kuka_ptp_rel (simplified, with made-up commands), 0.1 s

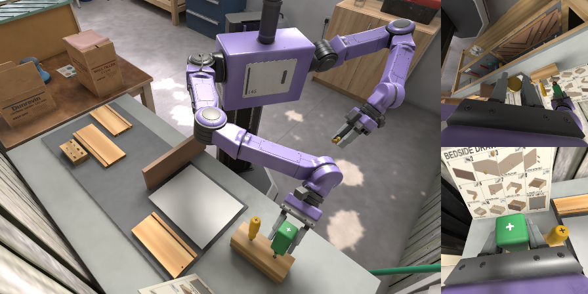R joints 89 13 86 67 -97 -128 -30, 681 -170 964, 49 -66 -57, -81 -59 -1, 46. L joints 168 72 11 133 116 56 91, 394 184 965, 11 -61 -79, 95 -16 26, 30. Torso joints 698. Base. Camera 898 -419 1624, -64 20 -74, 26 96 4

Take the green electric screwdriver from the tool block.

R: PTP_REL {A1 1.90, A2 0.21, A3 0.31, A4 0.25, A5 2.10, A6 -1.46, A7 -0.17}
R: GRIP(36.0)
L: GRIP(0.3)
